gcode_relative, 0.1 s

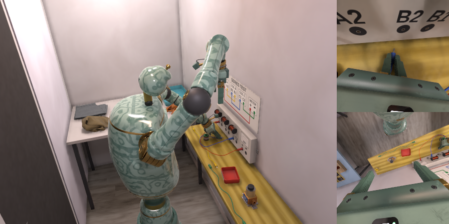R 333 -101 587, 0 0 -100, 0 100 0, 110. L 477 432 18, 60 -10 -79, -17 -99 0, 11. Base. Camera 80 -1139 1072, 3 89 -46, 99 -8 -8

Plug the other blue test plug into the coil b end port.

T2 G91 G1 X-2.0 Y-0.3 Z7.9 A0.0 B-0.4 C1.0 S0.0
